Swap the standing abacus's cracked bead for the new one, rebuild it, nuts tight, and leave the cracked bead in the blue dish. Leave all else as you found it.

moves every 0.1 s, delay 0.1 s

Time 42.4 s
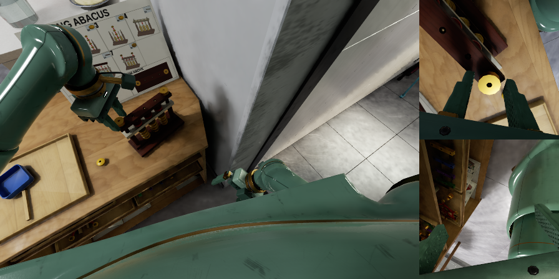C562 R515661281443582494574548453110e599599237 L439602319501600500485500401038e394571267

L500500500500500501462
hold
hold
hold
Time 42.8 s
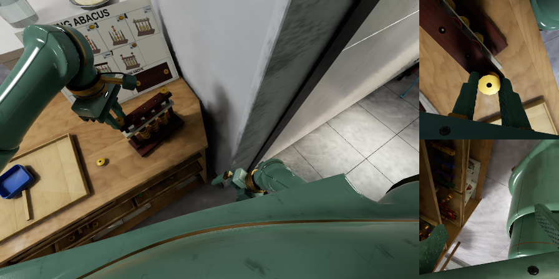C562 R515662281443582494574548453110e599599237 L439602319500600500485500401026e394571267

L500499500500496500500
L500499500500477500500
L500499500500456500500
L500499500500445500500e492487501
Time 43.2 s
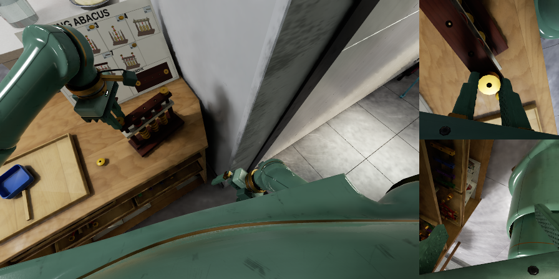C562 R515662281443582494574548453110e599599238 L439602319500600500507500400026e394570267

L500499500500442500500
L500499500500443500500
L500499500500443500500
L500499500500443500500e494488502
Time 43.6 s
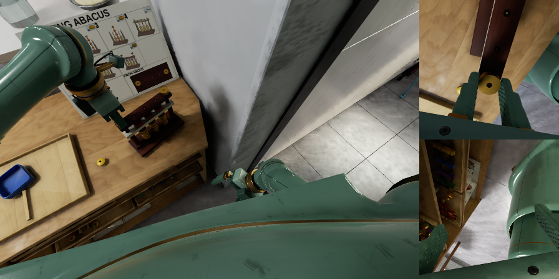C562 R515662281443582494574548453110e599599238 L439602319500600500579500438026e390564268

L500499500500443500500
L500499500500442500500
L500499500499443500500
L500499500499443500500
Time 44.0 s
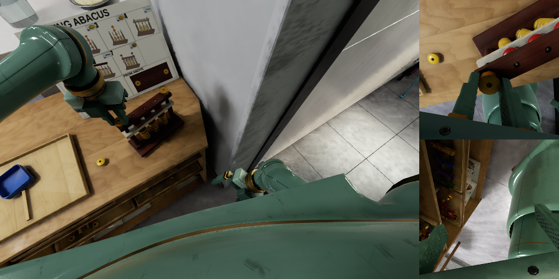C562 R515661281443582494574548453110e599599237 L439602319500600500599500517026e388559269

L500499500500443500500e497489502
L500499500500442500500
L500499500499443500500
L500499500499442500500
